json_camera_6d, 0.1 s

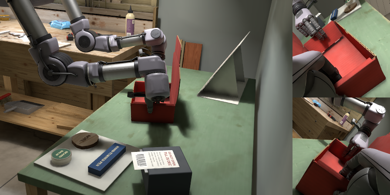R 15 42 1074, -4 74 67, 5 -67 74, 10, tips 15 36 122, 22 61 124, 5 62 123, -12 43 57, -28 40 52. L 30 -31 1295, -4 90 42, 3 -42 91, 3, tips 14 -31 124, 21 -49 123, 5 -48 123, -12 -43 55, -28 -40 52. Base. Camera 515, 5 -92 -39
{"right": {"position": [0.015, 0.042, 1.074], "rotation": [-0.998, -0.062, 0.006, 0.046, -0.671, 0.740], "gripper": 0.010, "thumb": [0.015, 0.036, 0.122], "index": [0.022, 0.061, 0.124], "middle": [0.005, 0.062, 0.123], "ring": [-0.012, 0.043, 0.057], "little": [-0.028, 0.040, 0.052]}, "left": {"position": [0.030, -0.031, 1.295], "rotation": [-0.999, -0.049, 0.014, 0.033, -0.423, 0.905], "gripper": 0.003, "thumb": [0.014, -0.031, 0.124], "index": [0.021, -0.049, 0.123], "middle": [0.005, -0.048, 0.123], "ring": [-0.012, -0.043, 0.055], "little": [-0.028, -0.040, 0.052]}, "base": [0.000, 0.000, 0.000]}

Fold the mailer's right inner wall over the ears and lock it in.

{"right": {"position": [0.012, 0.049, 1.081], "rotation": [-0.998, -0.065, 0.005, 0.046, -0.657, 0.753], "gripper": 0.000, "thumb": [0.018, 0.066, 0.107], "index": [0.021, 0.047, 0.119], "middle": [0.005, 0.048, 0.117], "ring": [-0.012, 0.043, 0.057], "little": [-0.028, 0.040, 0.051]}, "left": {"position": [0.024, -0.018, 1.301], "rotation": [-0.998, -0.063, 0.007, 0.033, -0.414, 0.910], "gripper": 0.000, "thumb": [0.020, -0.070, 0.105], "index": [0.020, -0.035, 0.116], "middle": [0.005, -0.033, 0.114], "ring": [-0.012, -0.043, 0.057], "little": [-0.027, -0.039, 0.052]}, "base": [0.000, 0.000, 0.000]}
